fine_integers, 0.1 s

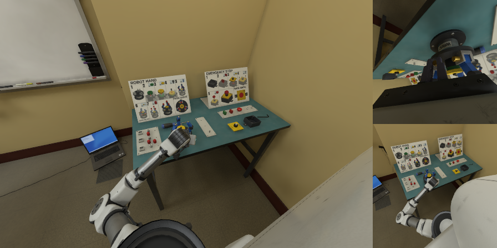R 673 -247 932, 54 -41 -74, 60 80 -1, 11. Base. Head -26 41. Camera 246 -37 1453, 68 -33 -65, -44 -90 0
67271,-24675,93205,7679,22989,-3055,1067,0,0,0,-4510,7113

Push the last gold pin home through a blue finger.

67765,-25028,93205,7657,22981,-3042,45,-1,-3,1,-4484,7116
